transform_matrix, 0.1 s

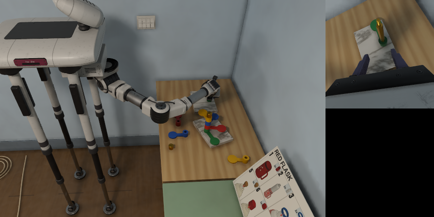R 837 100 109, 11 61 -79, 98 -19 -1, 62. Base. Camera 466 -1173 1124, 5 75 -65, 100 -6 0
matrix: 0.152 0.982 0.107 0.837 0.774 -0.186 0.606 0.100 0.615 -0.009 -0.789 0.109; gripper: 0.062
base: 0.000 0.000 0.000

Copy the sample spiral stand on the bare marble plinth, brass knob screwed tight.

matrix: 0.355 0.897 0.264 0.816 0.710 -0.442 0.548 0.090 0.608 -0.007 -0.794 0.116
